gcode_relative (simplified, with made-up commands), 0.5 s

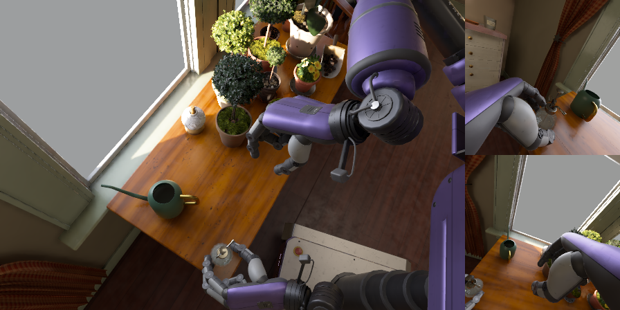R 570 -161 326, 9 17 -98, 90 -44 0, 25, tips 26 46 217, 37 121 220, 1 74 127, -20 70 116, -39 68 105. L 614 79 40, 64 -52 -57, -63 -78 0, 63, tips 26 -35 218, 42 -124 219, 11 -125 219, -17 -75 99, -38 -72 90. Camera 599 203 1062, 8 -42 -90, -95 -30 5

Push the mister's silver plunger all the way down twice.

T1 G91 G1 X0.0 Y0.0 Z0.0 A0.0 B0.0 C0.0 S24.8
T2 G91 G1 X0.0 Y0.0 Z0.0 A0.0 B0.0 C0.0 S78.7
T2 M100 (thumb) -1.8 26.8 3.7
T2 M100 (index) 1.2 -17.3 2.1
T2 M100 (middle) -0.1 -17.1 2.6
T2 M100 (ring) 0.2 4.0 13.2
T2 M100 (little) 0.7 2.7 11.8
